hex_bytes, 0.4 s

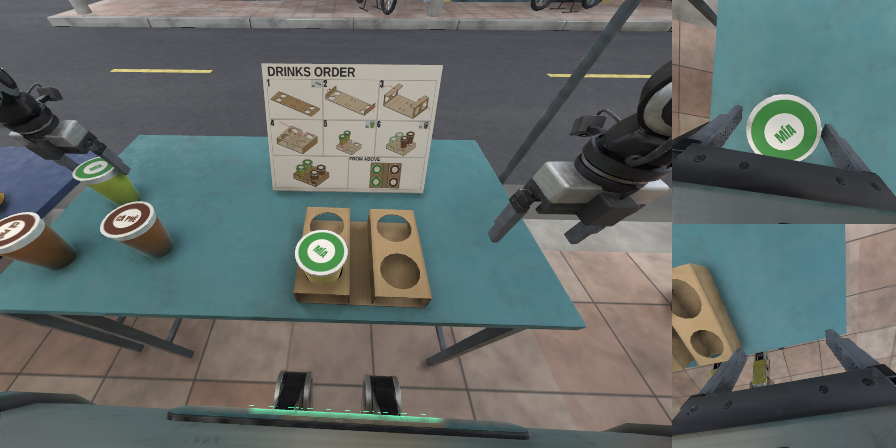R 311 295 211, 1 100 0, 100 -1 -3, 110. L -570 359 451, 1 98 20, 100 0 -5, 110. Base. Head 2 52. Camera 462, 0 79 62, 100 0 0

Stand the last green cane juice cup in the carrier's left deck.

8008008008008008000007EA7FC86880081B8023A3800800800800800
